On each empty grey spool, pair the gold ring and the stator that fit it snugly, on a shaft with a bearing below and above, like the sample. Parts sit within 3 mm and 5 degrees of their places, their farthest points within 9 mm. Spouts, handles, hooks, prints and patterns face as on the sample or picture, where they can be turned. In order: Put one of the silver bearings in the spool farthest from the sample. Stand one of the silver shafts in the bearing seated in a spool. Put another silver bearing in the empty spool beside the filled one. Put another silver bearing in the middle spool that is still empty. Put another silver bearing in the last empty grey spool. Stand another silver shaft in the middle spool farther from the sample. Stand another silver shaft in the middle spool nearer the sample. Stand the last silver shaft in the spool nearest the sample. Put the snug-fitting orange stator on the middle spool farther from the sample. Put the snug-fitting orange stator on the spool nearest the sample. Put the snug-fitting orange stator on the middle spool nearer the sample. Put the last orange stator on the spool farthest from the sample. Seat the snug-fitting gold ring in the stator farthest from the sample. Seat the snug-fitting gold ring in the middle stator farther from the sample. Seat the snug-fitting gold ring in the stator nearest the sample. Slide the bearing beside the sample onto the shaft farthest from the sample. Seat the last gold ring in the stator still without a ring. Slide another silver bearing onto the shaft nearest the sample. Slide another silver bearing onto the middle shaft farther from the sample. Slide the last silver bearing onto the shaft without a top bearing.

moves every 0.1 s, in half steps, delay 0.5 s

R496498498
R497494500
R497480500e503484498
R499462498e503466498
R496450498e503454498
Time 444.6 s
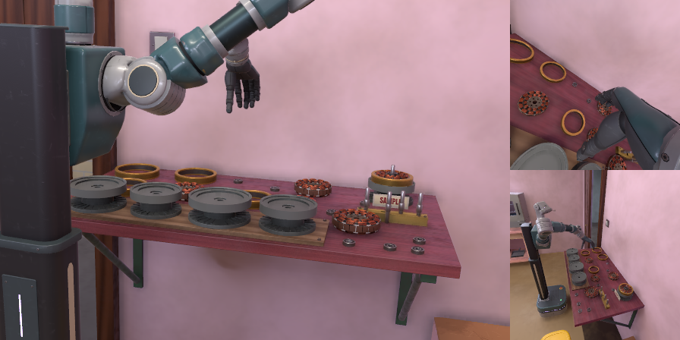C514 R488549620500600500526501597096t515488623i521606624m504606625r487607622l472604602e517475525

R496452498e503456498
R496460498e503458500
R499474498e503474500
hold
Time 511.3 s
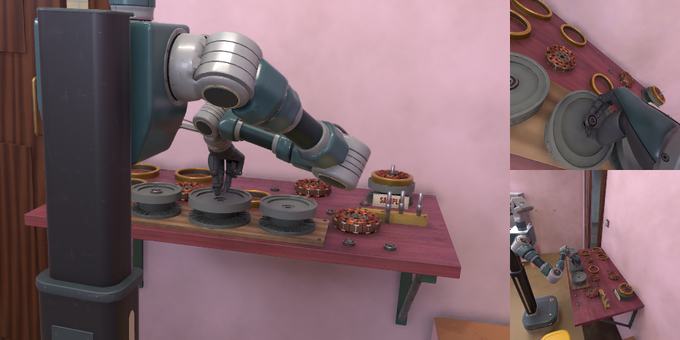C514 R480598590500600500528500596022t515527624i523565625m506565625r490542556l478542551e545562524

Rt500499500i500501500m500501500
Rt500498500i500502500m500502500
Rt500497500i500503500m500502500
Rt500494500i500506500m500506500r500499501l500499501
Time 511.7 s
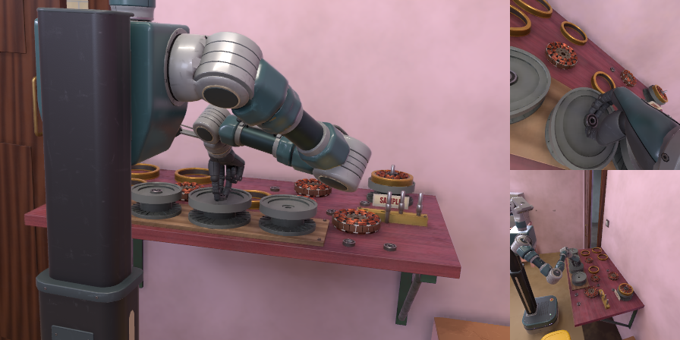C514 R480600590500600501528499596023t515527625i524565625m506565625r490542556l478542551e545562524

Rt500494499m500506499r500497503
Ri500503500m500504499r500498506l500499504
Rm500501500l500499503
R498496497t500501500l501499506
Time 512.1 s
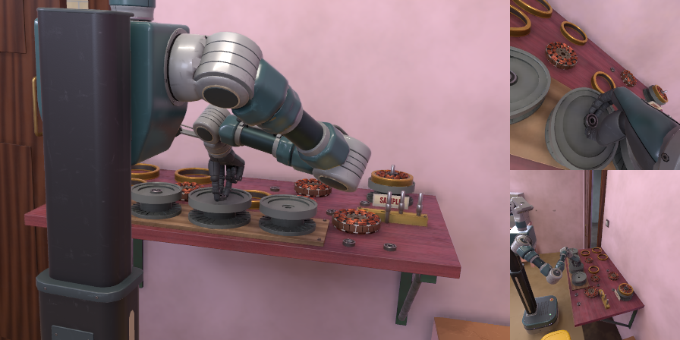C514 R480600590500600501528500596028t515525625i524568625m506568626r490542556l478542551e545562524

R498484497r500500502
R498474497r500500502l501499504
R497478500r500500502l500500502
Rr500500502
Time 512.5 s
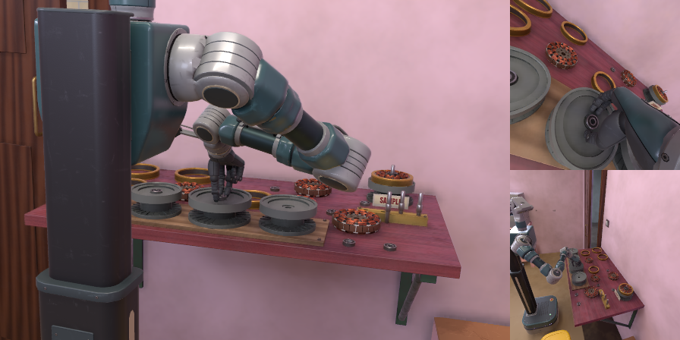C514 R480600590500600501528500596038t515519624i524572625m506573625r490540561l478540554e545562524

Rr500500502l500500501
hold
Rt500502500i500498500m500497500
Rt500508500i500492500m500491500
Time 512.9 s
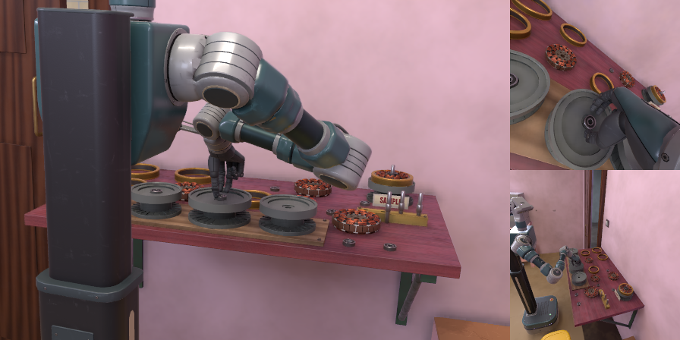C514 R480597590500600501528499596037t515521624i524572625m506573625r490540564l479539559e545561524

Rt500511500i500488500m500488500
Rt500511500i500489500m500489500
Rt500506500i500495500m500494500
Ri500497500
Ri500499500
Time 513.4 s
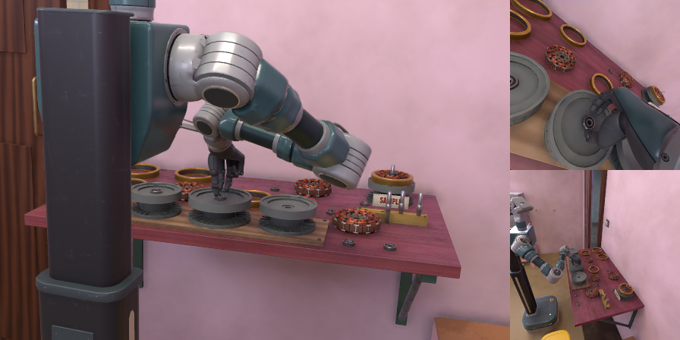C514 R480596590500600501528499596032t515523624i524570625m506570626r490540566l478539560e545561525

Rt501505499i499496499m500496499l500500499
Rt500501500i500499500m500499500l501500500
Rt500504499i500498499m500498499
Rt500500501i500501500m500502500
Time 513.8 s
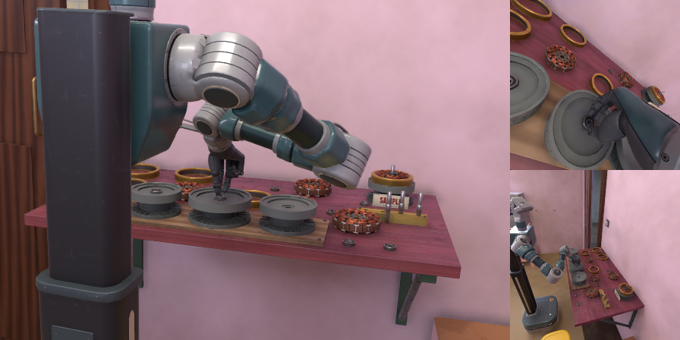C514 R480597590500600501528499596011t515533624i524559625m506559626r490540566l478539560e545561525

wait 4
R499504498
R499508498
R499508498
R496508498
